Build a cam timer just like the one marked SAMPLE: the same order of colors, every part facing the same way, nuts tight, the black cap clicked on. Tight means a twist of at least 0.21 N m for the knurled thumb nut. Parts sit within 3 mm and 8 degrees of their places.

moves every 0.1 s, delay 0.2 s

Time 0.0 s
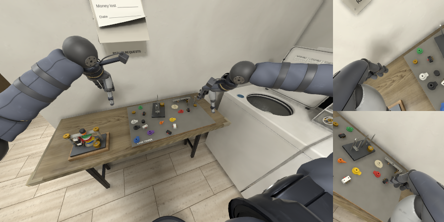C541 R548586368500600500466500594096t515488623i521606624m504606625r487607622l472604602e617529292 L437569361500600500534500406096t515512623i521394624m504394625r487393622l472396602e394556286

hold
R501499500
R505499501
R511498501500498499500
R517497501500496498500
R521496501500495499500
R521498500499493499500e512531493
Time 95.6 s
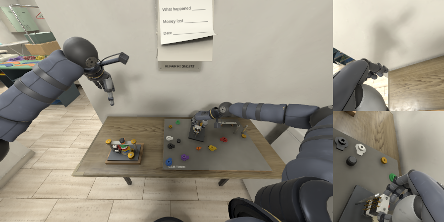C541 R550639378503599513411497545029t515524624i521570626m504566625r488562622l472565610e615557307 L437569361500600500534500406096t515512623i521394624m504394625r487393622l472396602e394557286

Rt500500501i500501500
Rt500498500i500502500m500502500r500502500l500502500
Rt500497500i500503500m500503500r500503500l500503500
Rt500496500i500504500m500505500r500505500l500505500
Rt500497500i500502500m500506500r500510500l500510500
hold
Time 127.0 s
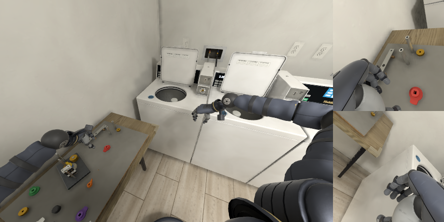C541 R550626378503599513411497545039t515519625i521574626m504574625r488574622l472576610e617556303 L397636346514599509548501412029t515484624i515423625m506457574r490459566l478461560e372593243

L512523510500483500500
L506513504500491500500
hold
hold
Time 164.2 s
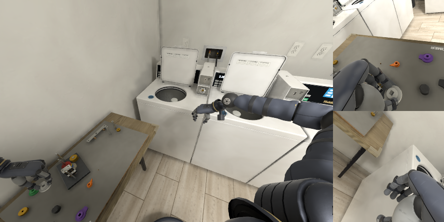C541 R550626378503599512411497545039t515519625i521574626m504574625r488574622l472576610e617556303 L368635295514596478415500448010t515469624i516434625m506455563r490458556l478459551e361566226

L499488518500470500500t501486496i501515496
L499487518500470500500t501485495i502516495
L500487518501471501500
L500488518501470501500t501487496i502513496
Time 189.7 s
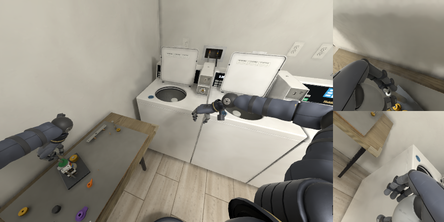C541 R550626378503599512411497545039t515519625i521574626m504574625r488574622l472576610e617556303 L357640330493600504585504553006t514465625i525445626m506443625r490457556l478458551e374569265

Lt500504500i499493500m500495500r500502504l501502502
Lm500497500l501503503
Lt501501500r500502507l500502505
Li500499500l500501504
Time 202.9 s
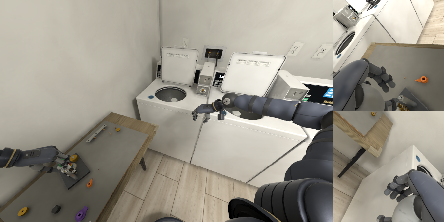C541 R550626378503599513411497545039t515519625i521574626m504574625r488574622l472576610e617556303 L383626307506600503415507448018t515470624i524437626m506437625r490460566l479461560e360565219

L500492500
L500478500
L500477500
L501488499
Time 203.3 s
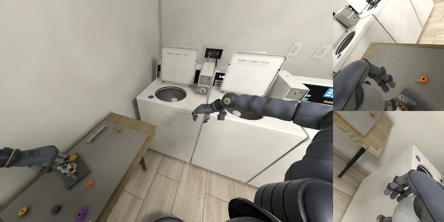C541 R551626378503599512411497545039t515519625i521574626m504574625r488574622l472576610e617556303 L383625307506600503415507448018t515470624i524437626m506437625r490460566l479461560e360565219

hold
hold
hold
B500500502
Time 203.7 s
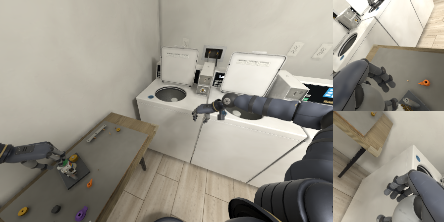C541 R550626378503599513411497545039t515519625i521574626m504574625r488574622l472576610e617556303 L383618307506600503415507448018t515470624i524437626m506437625r490460566l479461560e360563218

L500500500 B500500508
B500500518
B500500528
R498500500 B500500536
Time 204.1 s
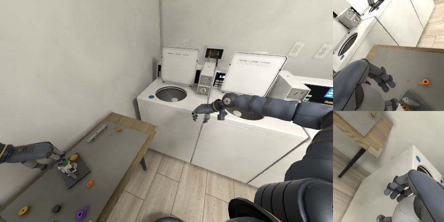C541 R550626378503599512411497545039t515519625i521574626m504574625r488574622l472576610e617556303 L383618307506600503415506448018t515470624i524437626m506437625r490460566l479461560e360563218

L498500499 B500500543
R499499500 B500500551
B500500558
R499499500 L500500499 B500500564
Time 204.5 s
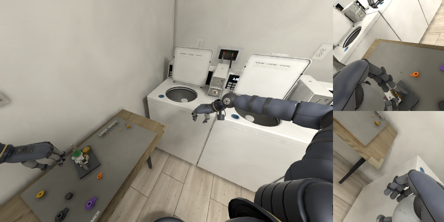C541 R550626378503599512411497545039t515519625i521574626m504574625r488574622l472576610e617556303 L383619307506600503415506448018t515470624i524437626m506437625r490460566l479461560e360563218

B500500569
R499500500 B500500573
B500500576
L500500499500499500500 B500500578
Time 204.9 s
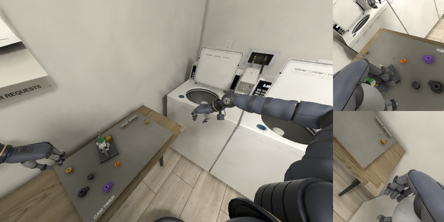C541 R550626378503599512411497545039t515519625i521574626m504574625r488574622l472576610e617556303 L382619307506600503415507448018t515470624i524437626m506437625r490460566l479461560e360563218

B500500579
B500500580
B500500579
B500500577
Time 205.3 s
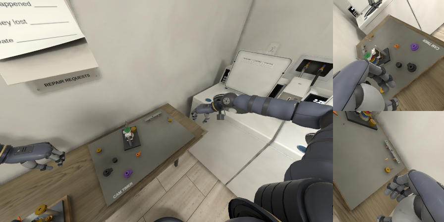C541 R550626378503599512411497545039t515519625i521574626m504574625r488574622l472576610e617556303 L382619307506600503415507447018t515470624i524437626m506437625r490460566l479461560e360563218

B500500573
B500500569
B500500564
B500500558
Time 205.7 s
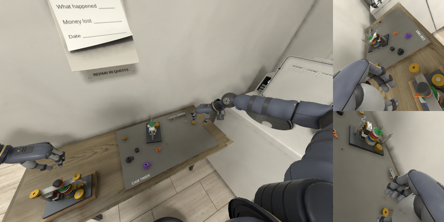C541 R550626378503599512411497545039t515519625i521574626m504574625r488574622l472576610e617556303 L382619307506600503415507447018t515470624i524437626m506437625r490460566l479461560e360563218

B500500551
R501500499 B500500543
L501499501 B500500535
B500500527
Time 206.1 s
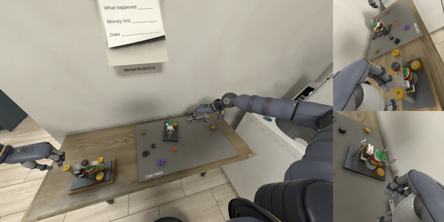C541 R550626378503599512411497545039t515519625i521574626m504574625r488574622l472576610e617556303 L382619307506600503415507447018t515470624i524437626m506437625r490460566l479461560e360563218

L501500501500501500500 B499500518
R502500500 B499500509
hold
L501499500
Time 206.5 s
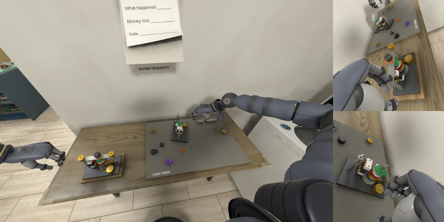C541 R550626378503599512411497545039t515519625i521574626m504574625r488574622l472576610e617556303 L383619307506600503415507448018t515470624i524437626m506437625r490460566l479461560e360563218

hold
hold
L500500500
hold
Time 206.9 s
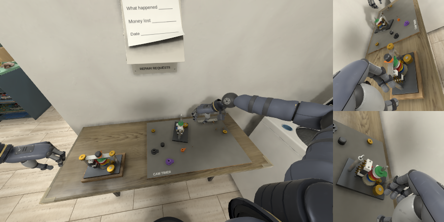C541 R550626378503599512411497545039t515519625i521574626m504574625r488574622l472576610e617556303 L383618307506600503415507448018t515470624i524437626m506437625r490460566l479461560e360563218

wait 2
Rt500496501i499506501m500495498r500498499
Rt500486501i497516501m500480485r501484492l501495499
Rt500476500i495524500m501474469r502468473l505474489
Rt501475498i495521498m502478457r502470455l507462467
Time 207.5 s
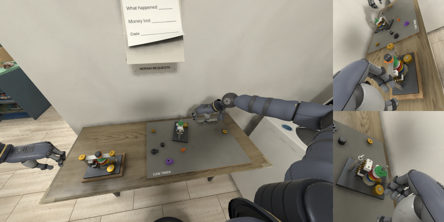C541 R550626378503599512411497545041t514518625i521575626m504573625r488574621l472576610e617556303 L383618307506600503415507448018t515470624i524437626m506437625r490460566l479461560e360563218

Rt501483497i497514496m502490471r502485460l505472458
Rm501498484l502491468
Rm500500494l500502486
Rr500500498l500501495
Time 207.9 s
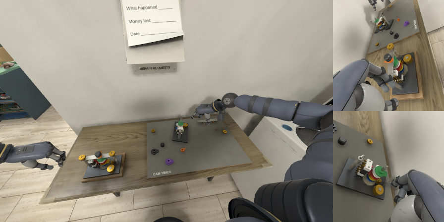C541 R550626378503599513411497546066t515491624i516601625m506543581r490539576l479538577e617556303 L383618307506600503415507448018t515470624i524437626m506437625r490460566l479461560e360563218

Rt500499500r500500498
R507505507499506501500t500513501i500493500m500500499r500501496l500500497
R519514520498518502500t500517501i500489500
R527521529498526502500i500489500
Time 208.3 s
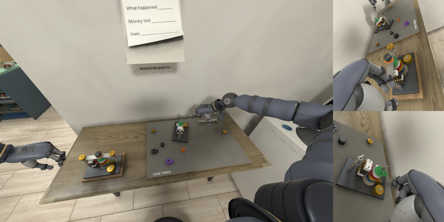C541 R550626378503599513411497546069t515488623i515601625m506543575r490539569l479539562e617556303 L383618307506600503415507448018t515470624i524437626m506437625r490460566l479461560e360563218

R529523532498528502500t500512500i500489500
R529523532498528503500t500515500i500488500
R529522531499528503500t500514500i500489500
R529522531499528503500t500511500i500489500
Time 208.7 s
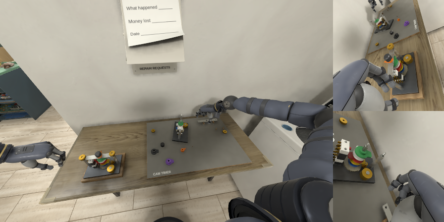C541 R561634389503600508432497573044t515506624i515588626m506544574r490540566l479539560e615557306 L383618307506600503415507448018t515470624i524437626m506437625r490460566l479461560e360563218

R528522531499527503500t500502500i500496500l500500499
R525519527500524502500t500512498i501486498m500500498r500500498l500500498
R520515521501519502500t500502500i500497500m500500501r499500500l501500500
R513509513501512501500t501508499i501489498m500500499r500500499l500500499
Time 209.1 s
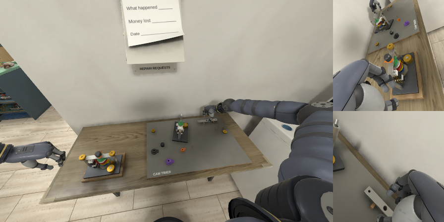C541 R574644402500600504468496595023t515520624i515574626m506543574r490540566l479539560e609559313 L383618307506600503415507448018t515470624i524437626m506437625r490460566l479461560e360563218

R506503505500505500500t500497501i499503501m500500501r500500501l500500501
hold
R500500500i499505501
hold
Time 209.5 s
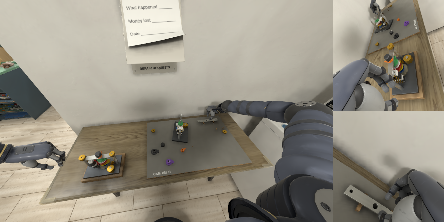C541 R580648408499600504487496599012t516527624i516566625m506543573r490540565l478539559e606561317 L383618307506600503415507448018t515470624i524437626m506437625r490460566l479461560e360563218

R499505500
R499513500
R499517500
R499515500
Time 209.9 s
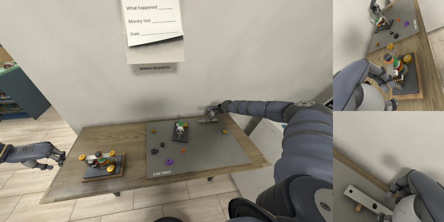C541 R579649408499600504487496599019t515523625i515570626m506543574r490540566l478539560e605561317 L383618307506600503415507448018t515470624i524437626m506437625r490460566l479461560e360563218

R500512500
R500509500
R500505500
hold
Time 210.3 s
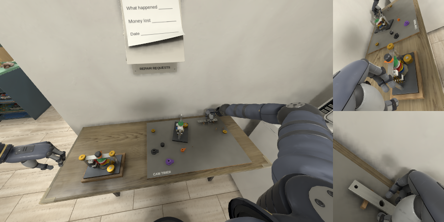C541 R579656408499600504487496599019t515523625i515570626m506543574r490540566l478539560e603564319 L383618307506600503415507448018t515470624i524437626m506437625r490460566l479461560e360563218

hold
hold
Rt500506500i500494500
hold
Rt500506500i500494500
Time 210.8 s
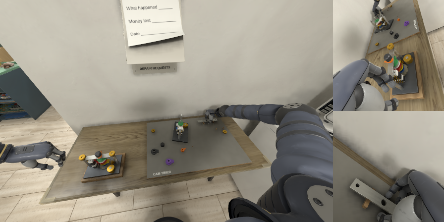C541 R579657408499600504487496599018t515523625i515570626m506543574r490540566l478539560e603565319 L383618307506600503415507448018t515470624i524437626m506437625r490460566l479461560e360563218

Rt500505500i500494500
Rt500504500
Rt500504499i501493498
Rt501515495i503483494m500500498r500500498l500500498
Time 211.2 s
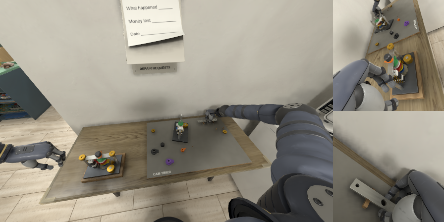C541 R579657408499600504487496599009t515530625i515564626m506543574r490540566l478539560e603565319 L383618307506600503415507448018t515470624i524437626m506437625r490460566l479461560e360563218

Rt502525490i504474489m500500497r500500497l501500497
Rt503528488i505473488m500500497r500500497
R500499500t503528489i501472487m500500497r500500497l501501497
R500496500t508526490i498471487m500500497r500500497
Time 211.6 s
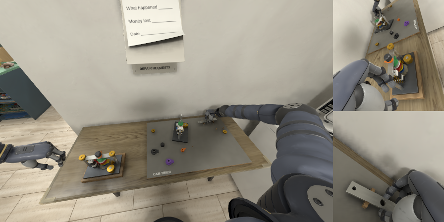C541 R579657408499600504487496599005t514532624i524561626m506543572r490540564l479539557e603565319 L383618307506600503415507448018t515470624i524437626m506437625r490460566l479461560e360563218

R500491500t509528489i505472488m500500497r500500497l500500498
R495486497500504500500i505473488m500500497r500500497l500500498
R486482493500512500500e508497493
R481479492500517500500m500500497r500501498l500501498e506500495
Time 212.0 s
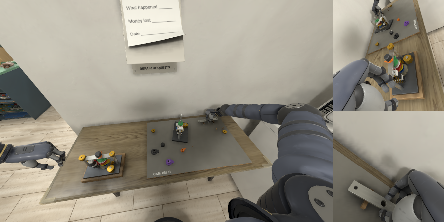C541 R579655408499600504488496599007t515531624i516561626m506544568r490540560l479540554e603564319 L383618307506600503415507448018t515470624i524437626m506437625r490460566l479461560e360563218

R477476490500523499500
R471473488500527500500m500500497r500501498l500501498
R468471487500529500500
R467471487500530500500
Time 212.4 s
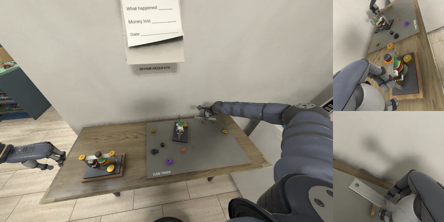C541 R570645404501600504518495598007t516531624i516561626m506544565r490541558l478541552e605563317 L383619307506600503415507448018t515470624i524437626m506437625r490460566l479461560e360563218

R467472486500530500500m500501499r499502499l500501500
R467472486499530499500e471492522
R468474486498530499500e465491524
R467476486498530500500e461490524
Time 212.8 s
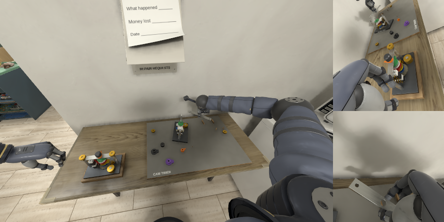C541 R556633399502600505559494580007t516531624i516561626m506544563r490542556l478542551e599561323 L383619307506600503415507448018t515470624i524437626m506437625r490460566l479461560e360563218

R467480486499530500500e459492522
R467484485499530500500e457497520
R468490485499530500500e457500517
R468496485498530500500e454497514 Le500500499
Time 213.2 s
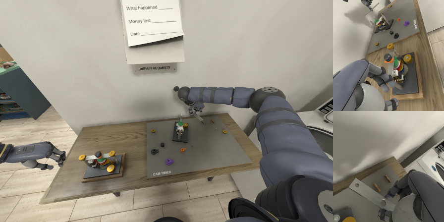C541 R542623393504600503589495546007t516531624i516561626m506545563r490543556l478542551e583558332 L383619307506600503415507448018t515470624i524437626m506437625r490460566l479461560e360563218

R467500486498530500500e452491512 Le500501500
R468502487499529500500e453490508
R476511489500522500500e463496505
R487520494500513500500e478506502
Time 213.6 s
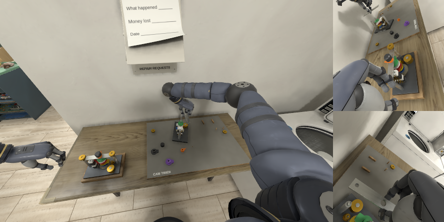C541 R528621386505600500600495501007t516531624i516561626m506545563r490543556l478542551e564556339 L383619307506600503415507448018t515470624i524437626m506437625r490460566l479461560e360564218

R496517497500506500500e489508501
R500508499
hold
hold
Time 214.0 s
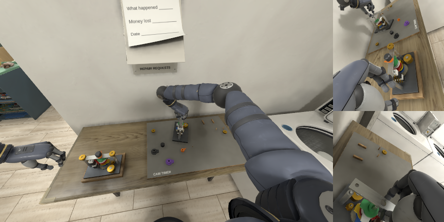C541 R522628384505600499598495483007t516531624i516561626m506545563r490543556l478542551e553557340 L383619307506600503415507448018t515470624i524437626m506437625r490460566l479461560e360564218

hold
hold
R501500499499500503500
R502502499499500504500
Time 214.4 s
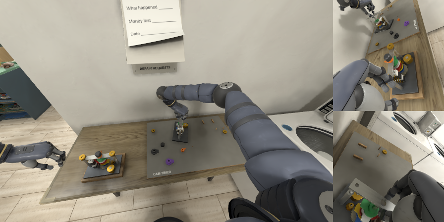C541 R522628384505600499598495483007t516531624i516561626m506545563r490543556l478542551e553557340 L383619307506600503415507448018t515470624i524437626m506437625r490460566l479461560e360564218

R502504499
R500505499500500501500
R499505500
R500505500
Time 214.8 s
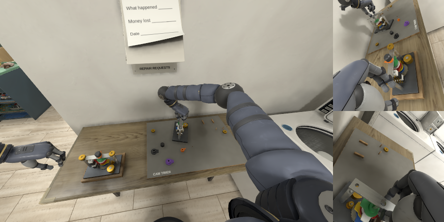C541 R522629384501600498599498483007t516531624i516561626m506545563r490543556l478542551e554557340 L383618307506600503415507448018t515470624i524437626m506437625r490460566l479461560e360564218

R500505500
R501505500
R500506500
R500506499
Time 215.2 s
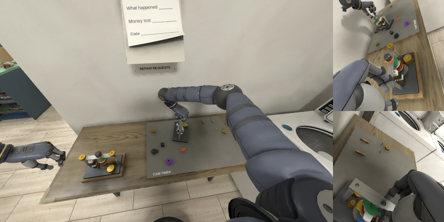C541 R522632384501600499599499483007t516531624i516561626m506545563r490543556l478542551e554559340 L383618307506600503415507448018t515470624i524437626m506437625r490460566l479461560e360564218

hold
hold
R500499500
hold
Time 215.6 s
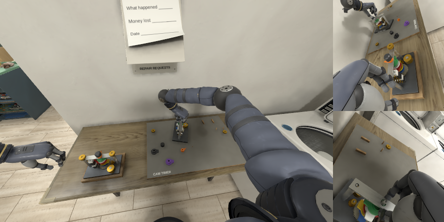C541 R523634384501600498599499483007t516531624i516561626m506545563r490543556l478542551e554560340 L383618307506600503415507448018t515470624i524437626m506437625r490460566l479461560e360564218

hold
R500502500
R500505500
R500506500
R500505500
R500503499
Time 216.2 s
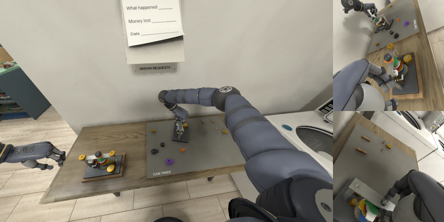C541 R523635384501600498599499483007t516531624i516561626m506545563r490543556l478542551e554561340 L383618307506600503415507448018t515470624i524437626m506437625r490460566l479461560e360564218

hold
hold
hold
R500500500t502515495i502486495
Rt499500500i500499500
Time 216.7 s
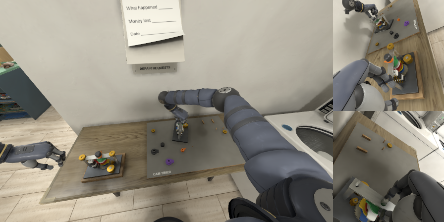C541 R522637383501600499599499483007t516531624i516561626m506545563r490543556l478542551e553562340 L383618307506600503415507448018t515470624i524437626m506437625r490460566l479461560e360564218

Rt500499500i500501500
Rt500498500i500502500
Rt500497500i500503500
Rt500496500i500505500m500500502r500499502l500499501
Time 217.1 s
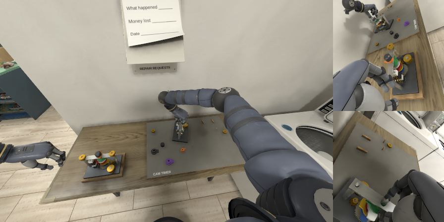C541 R522637384501600499599499483011t516528625i516563626m506545563r490543556l478542551e553562340 L383618307506600503415507448018t515470624i524437626m506437625r490460566l479461560e360564218

Rt499497500i499504500m500499506r501497503l501498505
Rt499499500r500498506l500499503
Ri499500500m500500506r500499504l501498503
Rm500500502l501498503
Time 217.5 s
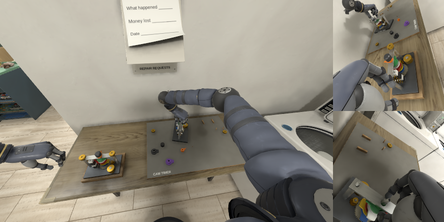C541 R522637384501600499599499483016t516525625i516568626m506544567r490540559l478540554e553562340 L383618307506600503415507448018t515470624i524437626m506437625r490460566l479461560e360564218

R501496500t500501500m500500502r500500502l501499504
R501488500m500500502r500500502
R500480500r500500502
R500474500m500500502r500500502l500500501
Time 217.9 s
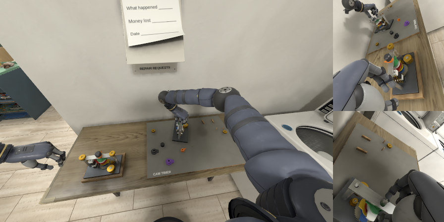C541 R523635384501600498599499483015t515525625i515568626m506543570r490540563l479539558e553561340 L383619307506600503415507448018t515470624i524437626m506437625r490460566l479461560e360564218

R500477500m500500502r500500502
R500489499m500500502
Re499496500
hold
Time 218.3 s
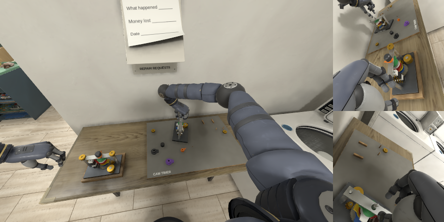C541 R522626384501600499599499483015t515526625i515568626m507543573r490540565l478539559e555557340 L383618307506600503415507448018t515470624i524437626m506437625r490460566l479461560e360564218

hold
Rt500499500i500502500m500500501
Rt499491502i500511502m499501510
Rt499478502i503523501m498513534
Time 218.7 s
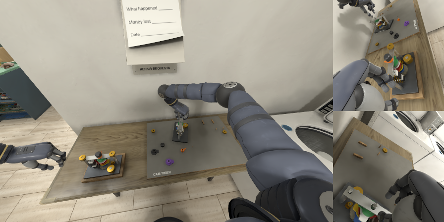C541 R522627383501600498599499483015t515526625i515568626m507543574r490540566l478539559e555556340 L383619307506600503415507448018t515470624i524437626m506437625r490460566l479461560e360564218

Rt500469499i506530499m498542547
Rt501472496i505523497m500554537
Ri506514497m502545515
Rm502525501
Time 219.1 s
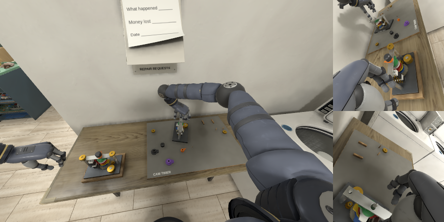C541 R522626383501600498599499483069t515499626i519597626m504570619r490540566l478539559e555556340 L383619307506600503415507448018t515470624i524437626m506437625r490460566l479461560e360564218

hold
hold
R495490500500495500500t500510502i500495501m500496500e499489499
R489481500500489500500t500518502i500488501m500488500e495479499
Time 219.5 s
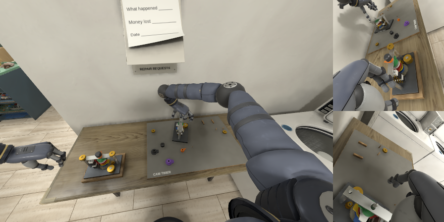C541 R522626383501600499599499483096t515488623i524605625m506606625r490540566l478539559e555556340 L383619307506600503415507448018t515470624i524437626m506437625r490460566l479461560e360564218

R480485500500481500500m500488500e491481499
R472495500500473500500t500511500i500494499m500488500
R469502500500470500500t499511499i500493499m500488500
R470507500500470500500t499513499i500490499m500488500
